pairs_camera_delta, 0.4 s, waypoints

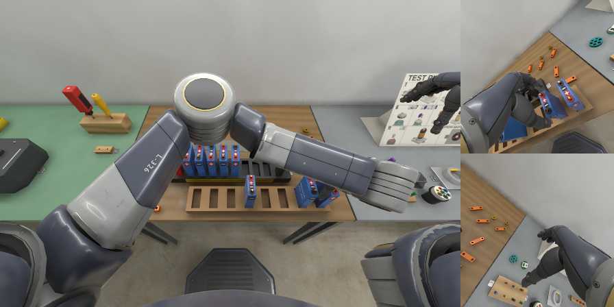R 493 -106 447, 1 58 81, -1 -81 58, 96, tips 15 -12 123, 21 106 124, 4 106 125, -13 107 122, -28 104 102. L 250 77 501, 0 58 81, 0 81 -58, 82, tips 15 2 124, 24 -95 125, 7 -95 125, -10 -41 66, -21 -39 60. Base. Head 0 54. Camera 627, 0 -58 -81

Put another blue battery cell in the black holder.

R: position x=+1 y=+0 z=-1 thumb thumb_x=+0 thumb_y=+0 thumb_z=+0 | L: position x=+0 y=+22 z=+32 rotation rx=+0.5 ry=+0.4 rz=-0.3 grip=+1 thumb thumb_x=+0 thumb_y=+0 thumb_z=+0 index index_x=+0 index_y=+0 index_z=+0 middle middle_x=+0 middle_y=+0 middle_z=+0 ring ring_x=+0 ring_y=+0 ring_z=-1 little little_x=+0 little_y=+0 little_z=+0 | base forward=+0 left=+0 turn_left=+0.0
